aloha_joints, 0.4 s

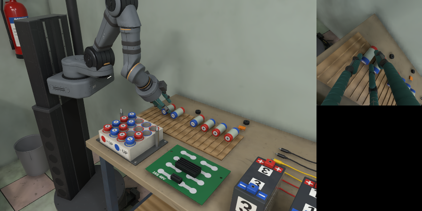R joints 12 11 31 147 72 47 -100, 481 64 43, 21 62 -76, 25 71 65, 46. Torso joints 751. Base. Camera 816 -867 563, -33 82 -46, 93 37 0
[0.210, 0.187, 0.549, 2.567, 1.263, 0.828, -1.743, 0.36, 0.751, 0.000, 0.000, 0.000]

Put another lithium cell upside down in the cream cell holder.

[0.188, 0.211, 0.598, 2.566, 1.321, 0.822, -1.815, 0.36, 0.751, 0.000, 0.000, 0.000]
